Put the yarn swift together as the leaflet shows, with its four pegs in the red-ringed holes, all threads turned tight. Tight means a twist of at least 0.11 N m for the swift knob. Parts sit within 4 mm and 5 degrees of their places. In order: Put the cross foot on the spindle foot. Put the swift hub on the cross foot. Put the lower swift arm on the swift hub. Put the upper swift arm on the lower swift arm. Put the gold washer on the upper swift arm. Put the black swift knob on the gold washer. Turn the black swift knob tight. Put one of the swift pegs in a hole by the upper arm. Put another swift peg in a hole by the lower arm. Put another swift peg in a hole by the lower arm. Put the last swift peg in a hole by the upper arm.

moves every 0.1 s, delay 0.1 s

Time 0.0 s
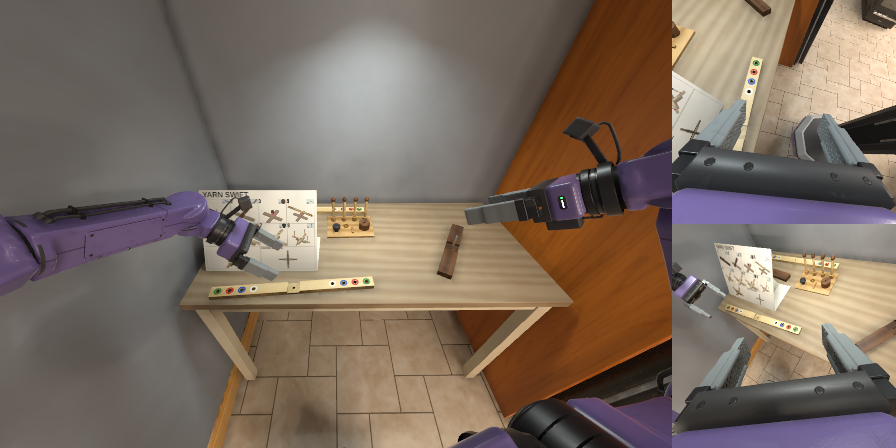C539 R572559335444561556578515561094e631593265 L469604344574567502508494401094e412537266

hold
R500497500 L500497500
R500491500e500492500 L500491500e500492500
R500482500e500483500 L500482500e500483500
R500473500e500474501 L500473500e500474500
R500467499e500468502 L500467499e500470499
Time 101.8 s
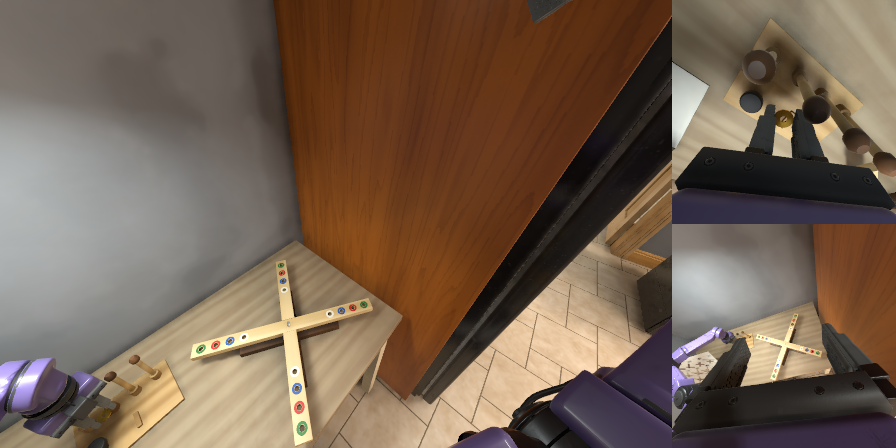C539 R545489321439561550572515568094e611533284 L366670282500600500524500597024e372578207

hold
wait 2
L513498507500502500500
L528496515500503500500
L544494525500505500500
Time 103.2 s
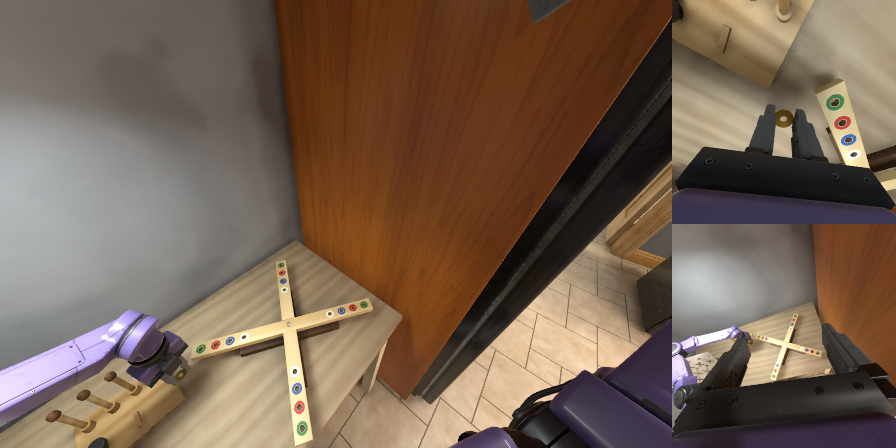C539 R545489321439561550572515568094e611533284 L406664302500600500539500592024e374574231

L566493527501507500500
L566493527501507500500e525502550
L565494528501506500500
L565495528500506499500
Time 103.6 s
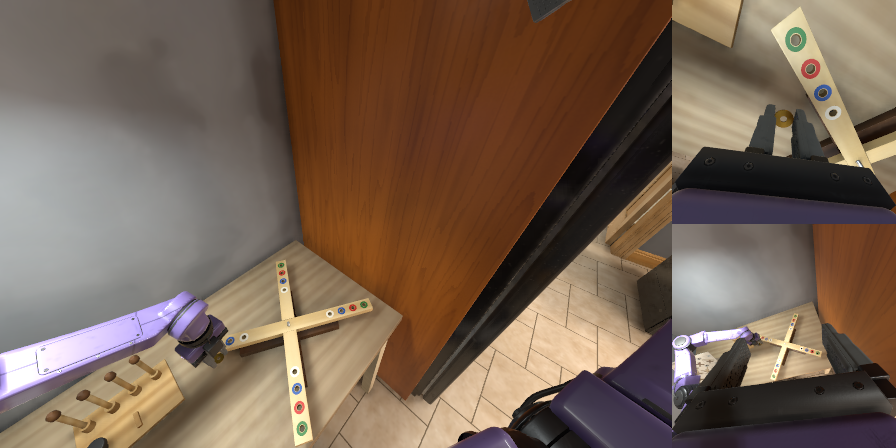C539 R545489321439561550572515568094e611532284 L430662313500600500547500588024e383573252

L565496529500506499500
L565497531500506499500
L564499533501505500500
L561500534501504500500
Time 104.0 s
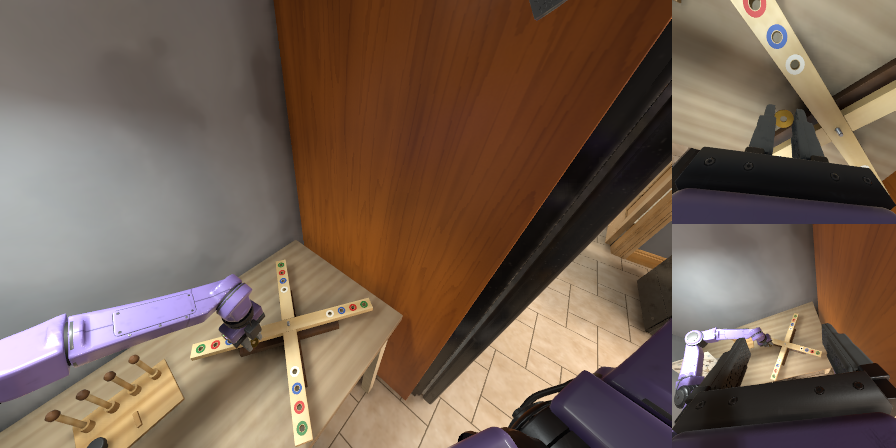C539 R545489321439561550572515568094e610532284 L449661321500600499552501585024e392574264

L558501533501503500500
L549502529
L539501523501502499500
L523501515
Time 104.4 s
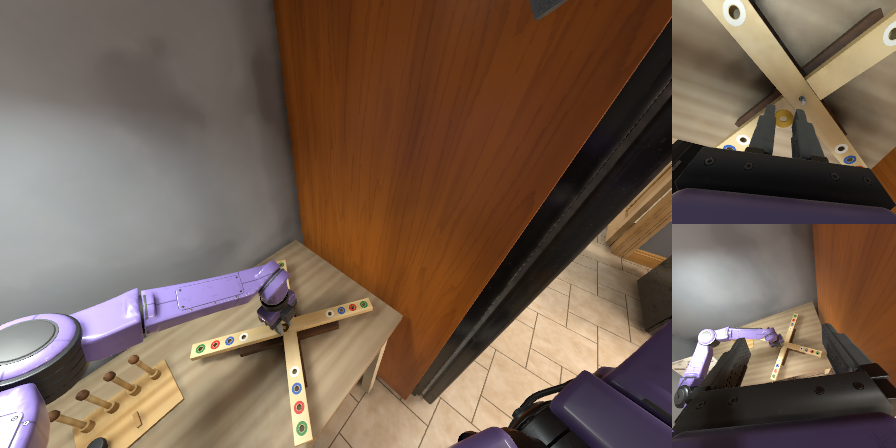C539 R545489321439561550572515568094e610532284 L468661331500600499555501584024e408576277

L511500508
hold
L500500500500500500500
hold
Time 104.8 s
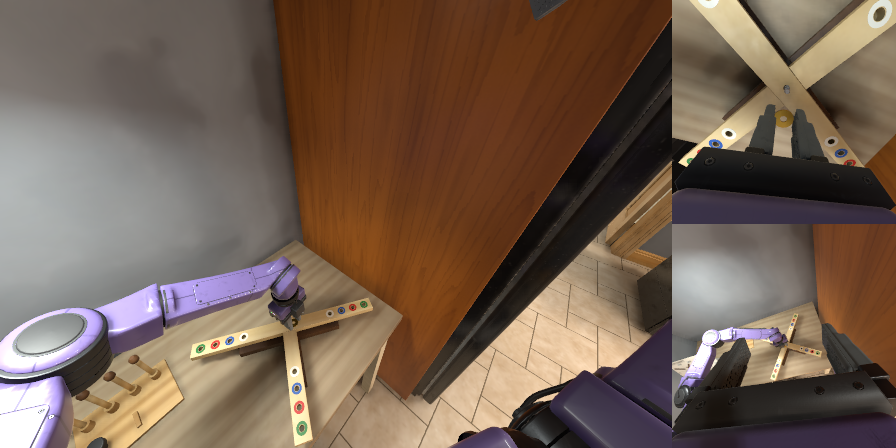C539 R545489321439561550572515568094e610532284 L472661334500600500556500583024e414578280

hold
L494502504
L489504507
L485506509
